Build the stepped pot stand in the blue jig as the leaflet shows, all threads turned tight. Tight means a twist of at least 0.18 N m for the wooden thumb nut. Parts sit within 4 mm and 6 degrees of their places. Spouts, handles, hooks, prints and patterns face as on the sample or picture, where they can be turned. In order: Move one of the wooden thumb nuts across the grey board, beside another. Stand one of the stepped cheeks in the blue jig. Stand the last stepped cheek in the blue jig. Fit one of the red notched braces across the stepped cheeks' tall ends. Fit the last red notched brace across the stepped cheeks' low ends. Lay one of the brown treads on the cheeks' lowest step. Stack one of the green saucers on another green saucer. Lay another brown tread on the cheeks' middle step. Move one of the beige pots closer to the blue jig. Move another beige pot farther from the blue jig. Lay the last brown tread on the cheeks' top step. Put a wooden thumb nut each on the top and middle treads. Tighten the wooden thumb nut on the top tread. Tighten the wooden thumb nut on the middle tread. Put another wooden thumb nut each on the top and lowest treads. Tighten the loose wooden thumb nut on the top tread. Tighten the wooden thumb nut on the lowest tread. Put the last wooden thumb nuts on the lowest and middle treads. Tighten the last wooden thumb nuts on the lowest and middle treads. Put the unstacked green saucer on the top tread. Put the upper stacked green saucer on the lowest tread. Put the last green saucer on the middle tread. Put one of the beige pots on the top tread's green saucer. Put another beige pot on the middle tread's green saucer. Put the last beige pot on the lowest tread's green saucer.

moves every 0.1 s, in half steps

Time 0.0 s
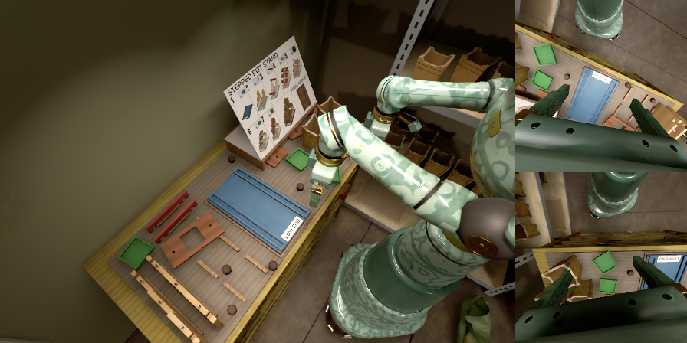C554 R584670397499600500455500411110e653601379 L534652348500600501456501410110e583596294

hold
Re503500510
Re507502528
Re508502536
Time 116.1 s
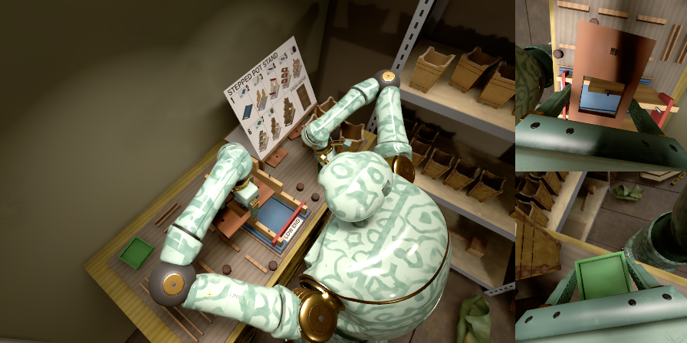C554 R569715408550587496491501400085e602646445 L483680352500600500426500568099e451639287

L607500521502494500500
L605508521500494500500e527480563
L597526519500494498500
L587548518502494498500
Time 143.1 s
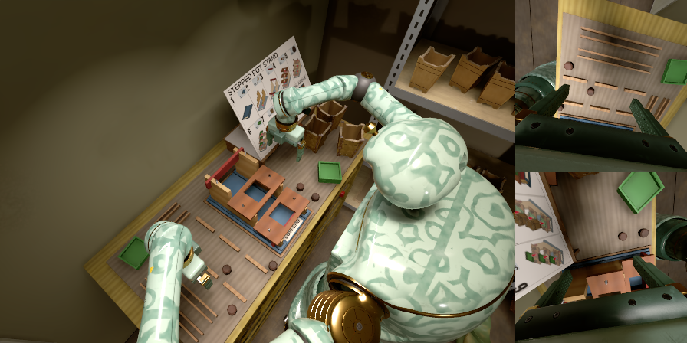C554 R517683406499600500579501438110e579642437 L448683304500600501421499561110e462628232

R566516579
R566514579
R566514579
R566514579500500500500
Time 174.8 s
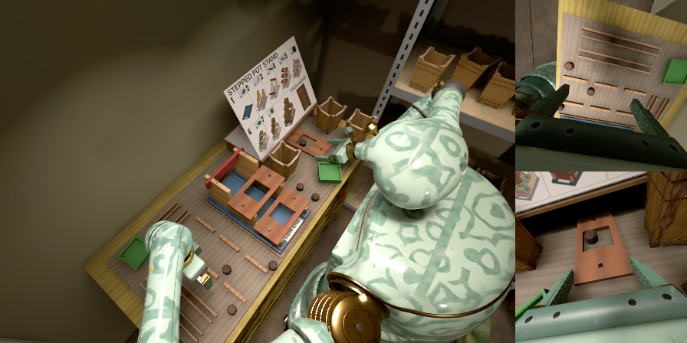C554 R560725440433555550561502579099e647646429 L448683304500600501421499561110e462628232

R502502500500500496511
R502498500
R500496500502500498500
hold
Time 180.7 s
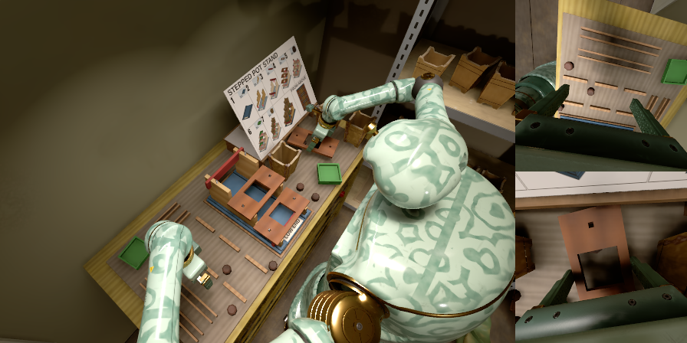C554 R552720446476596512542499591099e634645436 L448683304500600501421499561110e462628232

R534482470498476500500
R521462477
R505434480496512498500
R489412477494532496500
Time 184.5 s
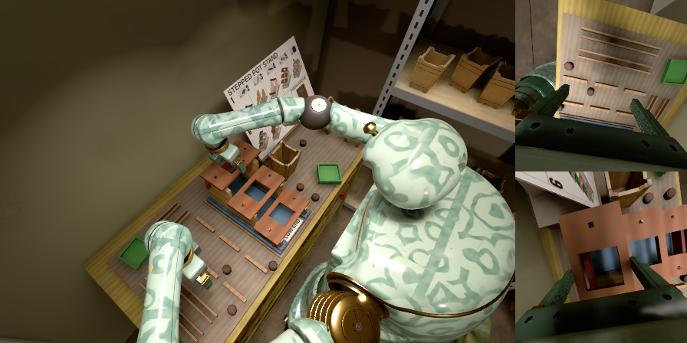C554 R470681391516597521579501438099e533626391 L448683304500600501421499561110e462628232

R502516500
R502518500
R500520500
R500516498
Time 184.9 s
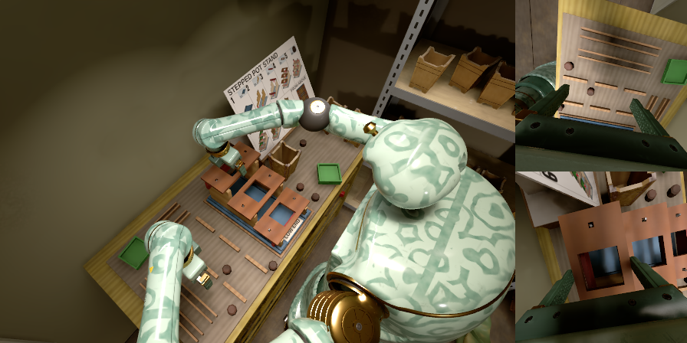C554 R470685391516597521579501438099e533628391 L448683304500600501421499561110e462628232

R502512498
R502506500
R502504500
hold
R500500498
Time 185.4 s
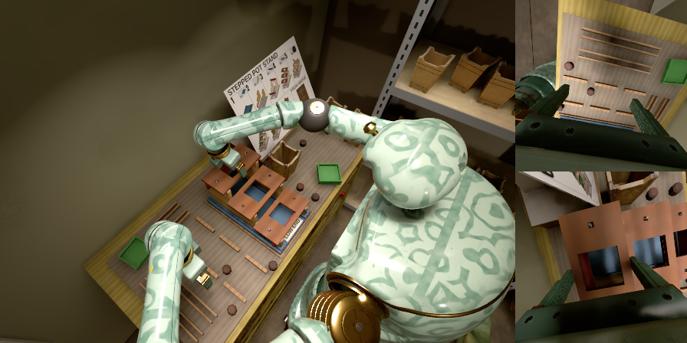C554 R470687391515597521579501438099e533629392 L448683304500600501421499561110e462628232

R500500498500498500500
hold
hold
R502500500500500500511
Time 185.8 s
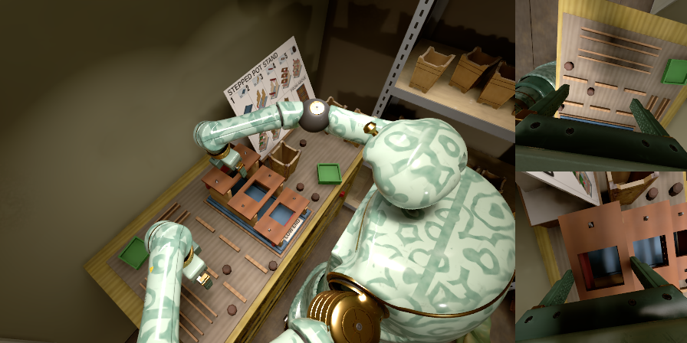C554 R470687391515597521579501439099e533629392 L448683304500600501421499561110e462628232

hold
hold
R500500500
hold
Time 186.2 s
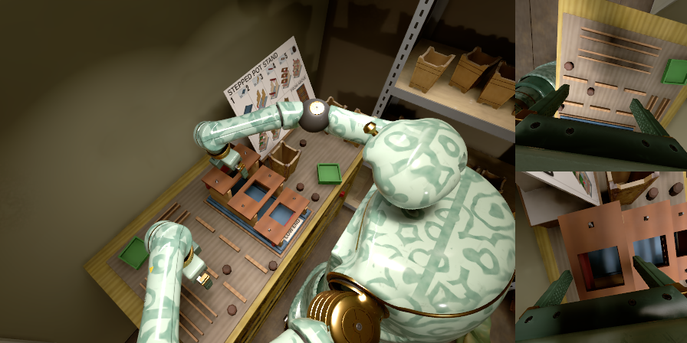C554 R470687391515597521579501439110e533629392 L448683304500600501421499561110e462628232

hold
hold
R502484500 L508502502500498500500
R506470500500496500460 L518508505500492500460
R526456497496480498460 L536520508500472500460
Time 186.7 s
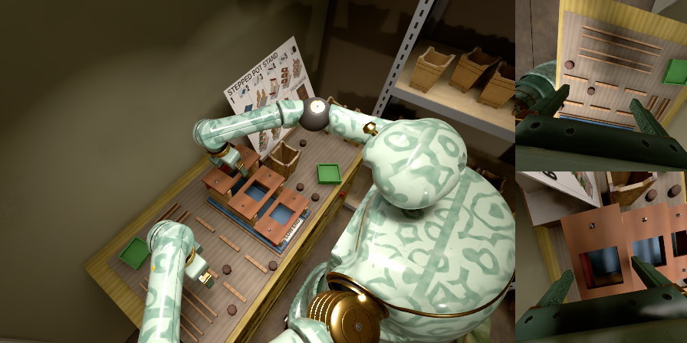C554 R470685391515597521579501439105e534628392 L449683304500600501420499560109e462628233

R550452495490460494466 L551530513500448500460
R570466494484438491500 L563534517500428500470
R581488492483422489500 L565536517500420500500
R587504490483414487500 L565536517500414500500e489488525
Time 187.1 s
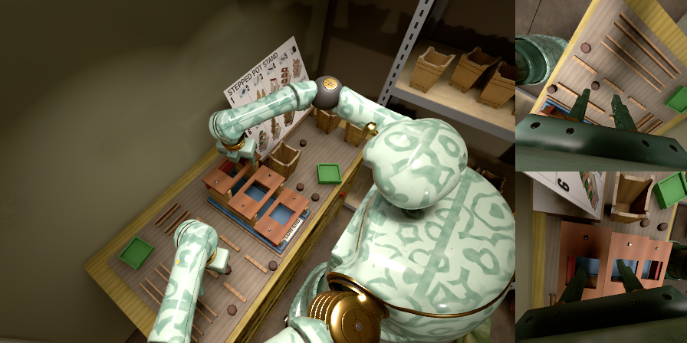C554 R481678390513597519595493469055e543623408 L460690307500600501403500524040e461628235

R587512488483412487500 L565536517500414500500
R587516488483412489500 L565536517500414500500
R587516490485412489500 L567536517502414500500
R587518490484412491500 L565536515502414500500
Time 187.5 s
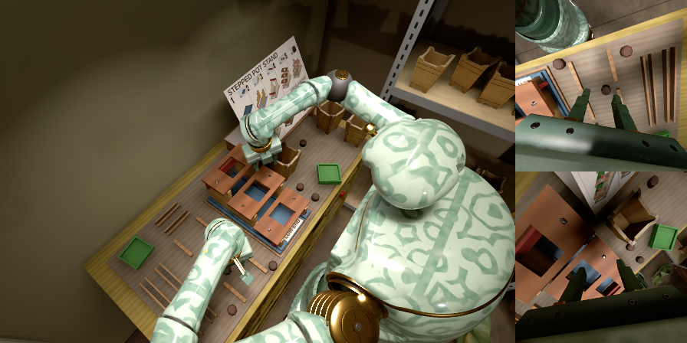C554 R499680388510598515593486533055e555629422 L474698311500600500408500462040e458626244

R585518490486412491500 L563536515500414498500
R587520490486410491500 L567538517500414498500
R585520490486410493500 L565536517502416500500
R585522488486410495500 L565536517502414500500
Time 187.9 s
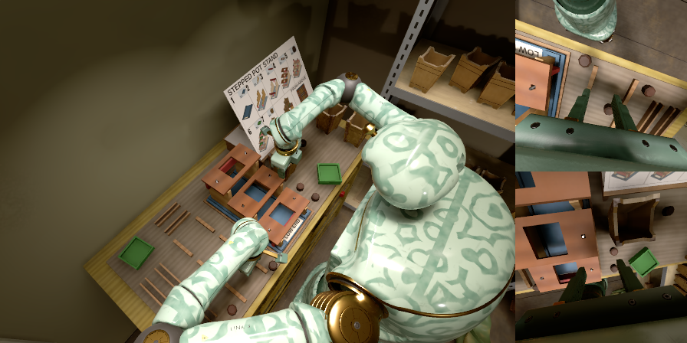C554 R519685386506599510546488588055e566639431 L489707315500600500454500411040e455626257

R583524488488410495500 L561534515500420500500
R581532490490410495500e557568517 L557532515500436498500
R577542490490410497500e560580509 L549526513502454500500
R567554491490410497500e562578505 L532516508502474500500
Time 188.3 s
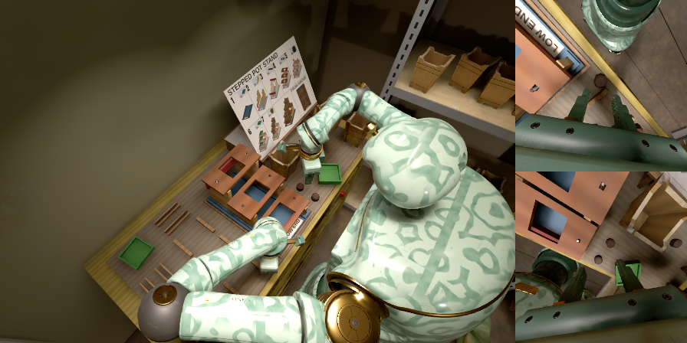C554 R535691384503600506482495598055e579653435 L501714318500600500499500400040e454628273

R556564493492412500500e562578499 L516508503
R542570492492414502500e563588487
R532574494494418502500e561600473 L502502500
R520572497496438502500e554586469 L502500500
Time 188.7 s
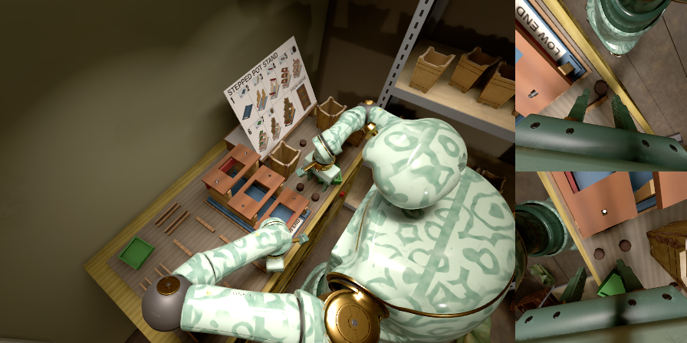C554 R545706382500600501428499569055e592672432 L503716319500600501503501400040e454630276

R512562497498460502500e541556476
R504542498500480500500
R502520500500494500500
R500506500
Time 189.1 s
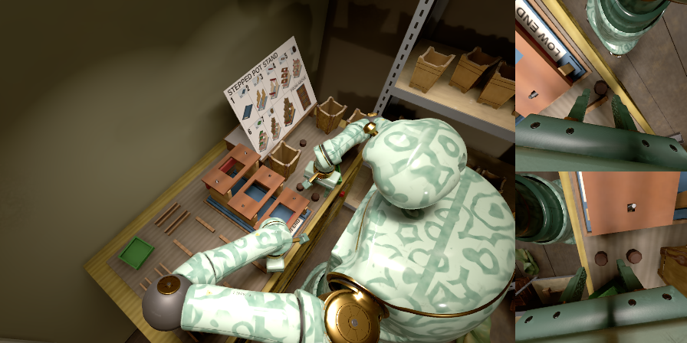C554 R546716382500600500416500554055e598680429 L503716319500600501503501400040e454630276

hold
hold
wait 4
R500506500500502500500 L500504500500502500500
R500512500500504500500 L500512500500506500500
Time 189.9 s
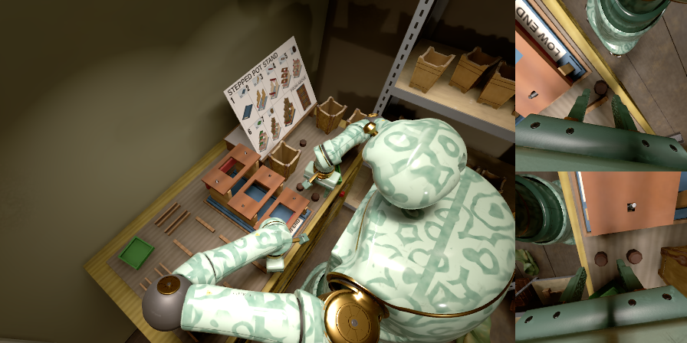C554 R546716382500600500416500555055e598681428 L503716319500600501503501400040e454630276

R502528500500508500500 L500526500500516500500
R502540500500512500500 L500538500500522500500
R502544500500510500500 L500542500500516500500
R500536498 L500536498
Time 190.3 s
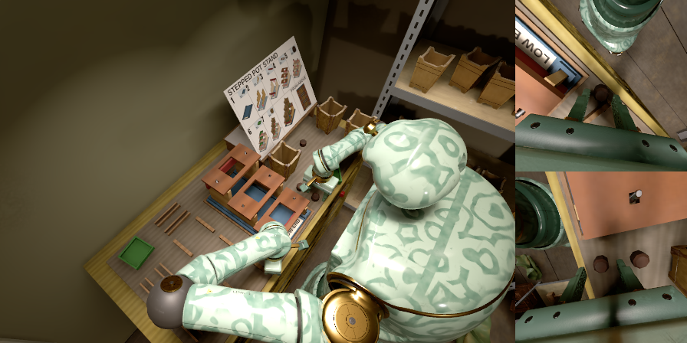C554 R546724382500600500420500560055e602686425 L503723319500600500491501400040e454636277

R500524498 L500526498
R500514500 L500516500
hold
hold
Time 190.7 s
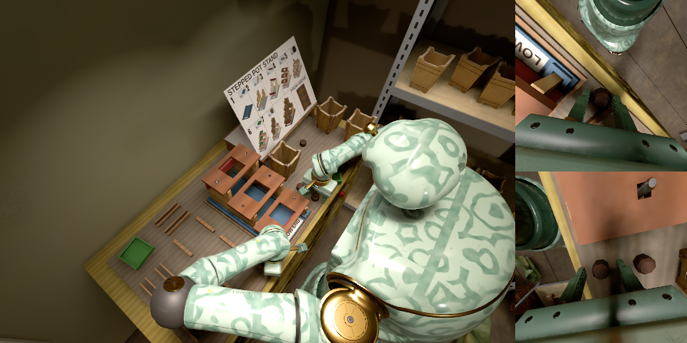C554 R546727382500600500420500560055e604689423 L503727319500600501491501400040e454640277

hold
R500500498500500502460 L502500498500500500460
R500500498500500502460
R502500500502500500460
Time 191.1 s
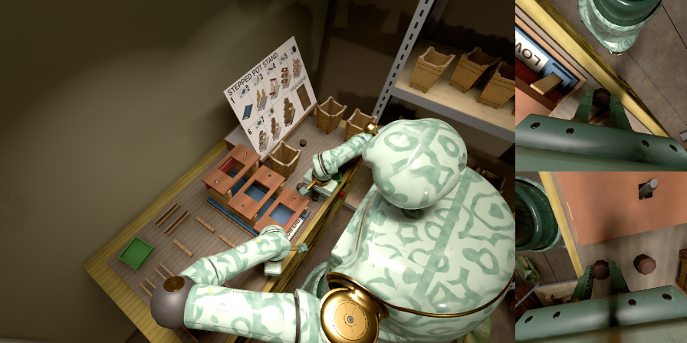C554 R546728382499600500420499560029e604689423 L503727319500600501491501400029e454640277

R502498500502500500471
R500498500500500500500
hold
hold
hold
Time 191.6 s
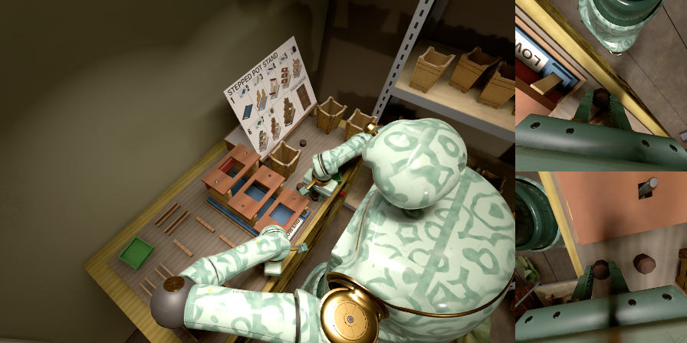C554 R546727382499600500420499560028e604689423 L503727319500600501491501400029e454640277

R500492500 L500492500
R500480500 L498480500
R500462500500498500500 L486464501
R496444500500496500500 L472454503500502500500
